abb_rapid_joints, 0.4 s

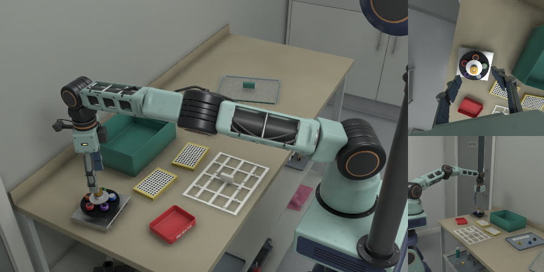R joints -31 72 -51 42 48 80 146, 694 174 135, 1 -1 -100, 55 -84 1, 85. Torso joints 407. Base. Camera -130 913 1035, 43 -69 -59, -86 -51 -3
MoveAbsJ [-30.9,72.1,-51.4,41.9,48.5,79.9,145.9], vmax, fine, tool0;
g_MoveTo 84.6;
Set_torso [406.7];
Set_base [0.0,0.0,0.0];

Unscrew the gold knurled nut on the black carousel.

MoveAbsJ [-31.8,74.1,-51.7,43.1,50.4,77.5,159.0], vmax, fine, tool0;
g_MoveTo 38.4;
Set_base [-0.2,0.1,0.0];
